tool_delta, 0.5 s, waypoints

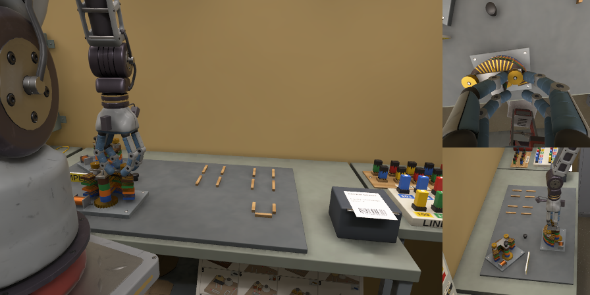R -242 274 690, -1 100 -1, 97 1 -25, 24, tips 19 -21 147, 18 19 147, -18 17 146, -18 -17 146. Base. Camera 388, 0 31 95, 100 -1 0

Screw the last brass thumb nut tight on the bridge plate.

R500504500500500476476t500517495i500479492m500480492r500520492 B500500500
